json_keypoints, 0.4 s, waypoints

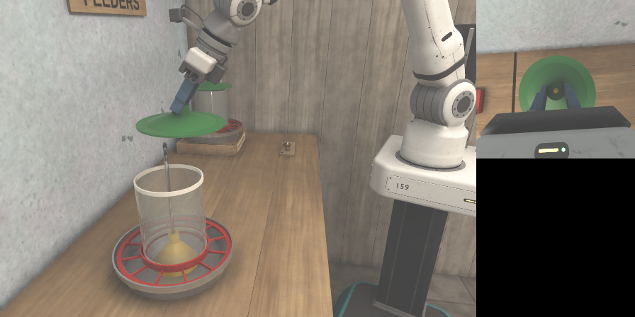R 529 -444 1147, 21 -49 -84, -92 -40 0, 33. Base. Camera 1032 21 1296, -78 -51 -37, -54 84 -1
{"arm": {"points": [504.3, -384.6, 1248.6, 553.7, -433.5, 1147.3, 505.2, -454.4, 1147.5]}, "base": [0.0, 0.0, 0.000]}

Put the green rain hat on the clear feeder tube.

{"arm": {"points": [550.5, -392.7, 1213.2, 596.5, -443.3, 1112.1, 555.5, -461.1, 1112.2]}, "base": [0.1, 0.0, 0.000]}
